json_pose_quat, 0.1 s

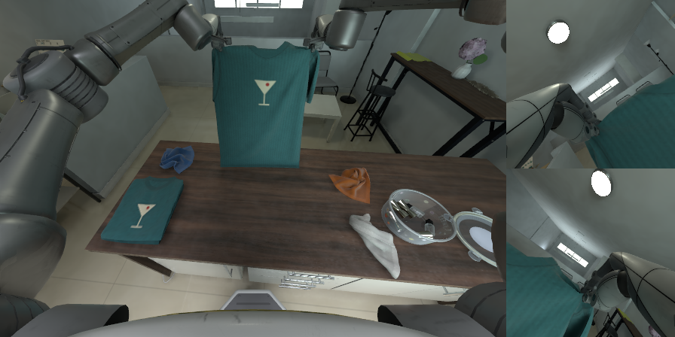R 913 -232 1452, 66 -3 -75, 75 -4 66, 0, tips 17 43 134, 27 54 136, 8 54 136, -11 51 132. L 938 131 1451, 66 -4 -75, -75 4 -66, 0, tips 17 -40 135, 25 -53 135, 7 -52 136, -11 -51 132. Base. Head 0 49. Camera 137 0 1633, 66 0 -75, 0 -100 0
{"right": {"position": [0.913, -0.232, 1.452], "rotation": [0.255, 0.678, 0.645, 0.243], "gripper": 0.000, "thumb": [0.017, 0.043, 0.134], "index": [0.027, 0.054, 0.136], "middle": [0.008, 0.054, 0.136], "ring": [-0.011, 0.051, 0.132]}, "left": {"position": [0.938, 0.131, 1.451], "rotation": [0.239, -0.643, 0.680, -0.257], "gripper": 0.000, "thumb": [0.017, -0.040, 0.135], "index": [0.025, -0.053, 0.135], "middle": [0.007, -0.052, 0.136], "ring": [-0.011, -0.051, 0.132]}, "base": [0.000, 0.000, 0.000], "head": [0.001, 0.849]}

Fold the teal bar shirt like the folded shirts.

{"right": {"position": [0.935, -0.233, 1.467], "rotation": [0.294, 0.667, 0.627, 0.274], "thumb": [0.023, 0.084, 0.111], "index": [0.018, 0.030, 0.123], "middle": [0.005, 0.040, 0.128], "ring": [-0.011, 0.052, 0.132]}, "left": {"position": [0.962, 0.129, 1.466], "rotation": [0.273, -0.626, 0.669, -0.294], "thumb": [0.023, -0.084, 0.111], "index": [0.018, -0.029, 0.123], "middle": [0.005, -0.038, 0.128], "ring": [-0.011, -0.052, 0.132]}, "head": [0.002, 0.849]}
